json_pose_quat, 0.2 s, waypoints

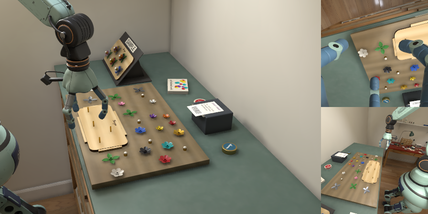R 281 -255 207, 0 1 -100, 70 72 1, 87, tips 0 -54 147, 44 25 147, -44 25 147. Base. Camera 172 -1209 761, 30 82 -49, 94 -33 1
{"arm": {"position": [0.281, -0.255, 0.207], "rotation": [0.002, -0.377, -0.926, -0.004], "gripper": 0.087, "thumb": [0.000, -0.054, 0.147], "index": [0.044, 0.025, 0.147], "middle": [-0.044, 0.025, 0.147]}, "base": [0.000, 0.000, 0.000]}

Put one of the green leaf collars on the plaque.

{"arm": {"position": [0.292, -0.252, 0.178], "rotation": [0.002, -0.449, -0.894, -0.004], "gripper": 0.076, "thumb": [0.000, -0.051, 0.147], "index": [0.044, 0.024, 0.147], "middle": [-0.044, 0.024, 0.147]}}
